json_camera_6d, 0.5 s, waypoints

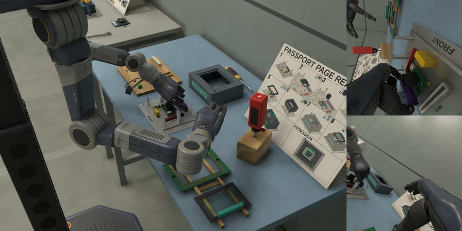R 106 34 1125, 27 21 94, 21 -97 16, 96, tips 15 -12 123, 21 106 124, 4 106 125, -13 107 122, -28 104 102. L 30 -47 1441, 63 41 66, -44 -52 74, 39, tips 12 -10 124, 13 -82 125, 6 -45 63, -10 -43 56, -22 -42 51. Base. Camera 845, -6 -81 -59
{"right": {"position": [0.106, 0.034, 1.125], "rotation": [-0.941, -0.156, 0.301, 0.210, -0.965, 0.156], "gripper": 0.096, "thumb": [0.015, -0.012, 0.123], "index": [0.021, 0.106, 0.124], "middle": [0.004, 0.106, 0.125], "ring": [-0.013, 0.107, 0.122], "little": [-0.028, 0.104, 0.102]}, "left": {"position": [0.030, -0.047, 1.441], "rotation": [-0.640, 0.754, 0.149, -0.438, -0.517, 0.735], "gripper": 0.039, "thumb": [0.012, -0.010, 0.124], "index": [0.013, -0.082, 0.125], "middle": [0.006, -0.045, 0.063], "ring": [-0.010, -0.043, 0.056], "little": [-0.022, -0.042, 0.051]}, "base": [0.000, 0.000, 0.000]}

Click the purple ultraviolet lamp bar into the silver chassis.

{"right": {"position": [0.107, 0.034, 1.125], "rotation": [-0.941, -0.156, 0.301, 0.210, -0.965, 0.158], "gripper": 0.096, "thumb": [0.015, -0.012, 0.123], "index": [0.021, 0.106, 0.124], "middle": [0.004, 0.106, 0.125], "ring": [-0.013, 0.107, 0.122], "little": [-0.028, 0.104, 0.102]}, "left": {"position": [0.031, -0.045, 1.442], "rotation": [-0.646, 0.748, 0.151, -0.436, -0.524, 0.732], "gripper": 0.024, "thumb": [0.016, -0.043, 0.118], "index": [0.018, -0.050, 0.118], "middle": [0.006, -0.045, 0.063], "ring": [-0.011, -0.042, 0.056], "little": [-0.022, -0.042, 0.051]}, "base": [0.000, 0.000, -0.001]}
